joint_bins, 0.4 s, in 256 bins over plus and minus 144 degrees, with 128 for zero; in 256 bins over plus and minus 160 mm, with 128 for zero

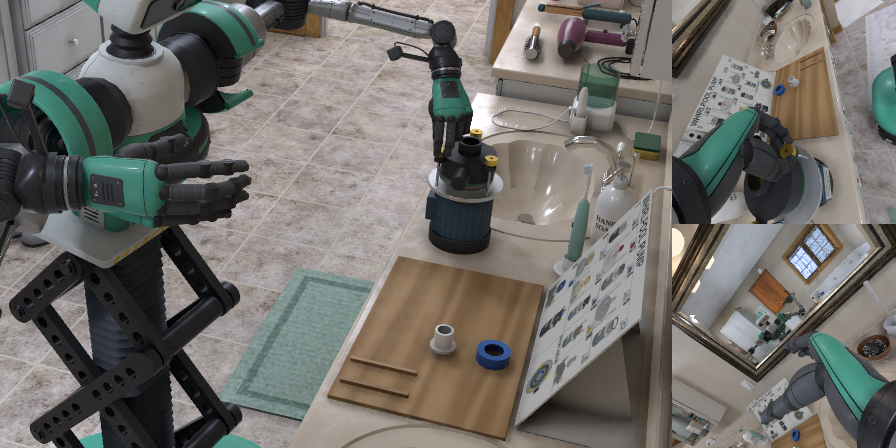R joints 20 51 40 117 -80 68 -112, 426 -334 585, 31 95 -4, 95 -31 6, 96, tips 15 -12 123, 21 106 124, 4 106 125, -13 107 122, -28 104 102. L joints 81 104 -84 92 128 -70 -74, 359 518 227, 0 1 -100, -60 80 0, 16, tips 16 -30 124, 24 -61 125, 6 -63 125, -10 -40 64, -21 -39 58. Torso joints 286. Base. Camera 1015 -1106 1077, -41 75 -51, 87 50 4

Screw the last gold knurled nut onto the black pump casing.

128 128 128 128 128 128 128 255 128 128 128 128 128 128 128 128 128 128 128 128 128 128 128 128 124 129 123 129 120 117 4 128 127 127 128 129 127 128 129 128 128 128 125 128 127 126 128 128 128 128
